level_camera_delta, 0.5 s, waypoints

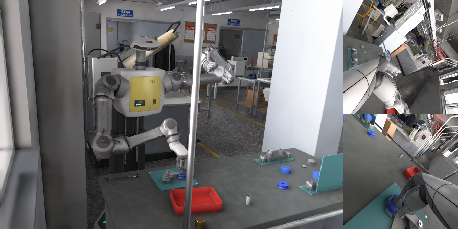R 82 629 1293, -1 100 0, 61 0 -79, 0, tips 18 39 122, 19 63 123, 7 47 77, -11 44 68. L 264 156 1504, -17 15 -97, -94 -31 11, 104, tips 9 10 133, 25 -112 135, 7 -113 135, -11 -113 131. Camera 678, 1 25 97, 100 -4 0

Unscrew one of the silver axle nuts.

R498500499501383500500t501510496i501491496m500500494r500501495 L500500500500500500500
